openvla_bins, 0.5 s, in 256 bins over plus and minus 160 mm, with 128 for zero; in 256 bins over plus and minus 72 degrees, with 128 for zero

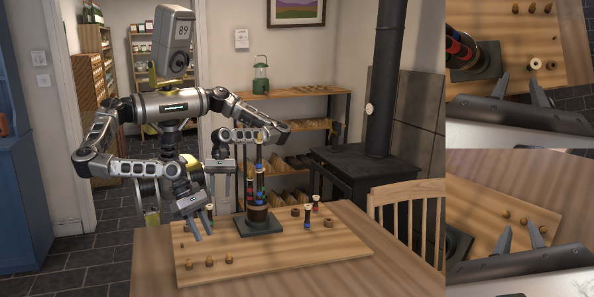R -56 252 1015, 43 90 -11, -69 24 -68, 34. L -10 159 1232, -2 98 -20, -99 0 12, 42. Base. Camera 658, -4 -95 -31

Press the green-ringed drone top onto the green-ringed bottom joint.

126 132 124 128 129 128 78 109 137 125 128 134 130 97 128 128 128
